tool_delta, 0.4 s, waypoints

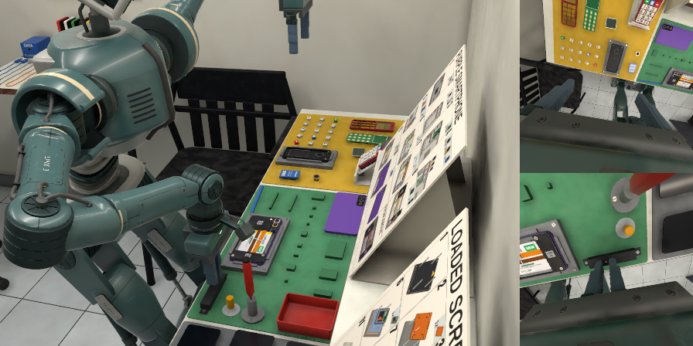R -137 721 831, 0 100 0, -29 0 -96, 12. L 70 439 1369, 0 100 0, -29 0 -96, 110. Base. Camera 759, -3 51 86, 100 7 0

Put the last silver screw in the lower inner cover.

R499499512500500500500 L500500500 B500500500
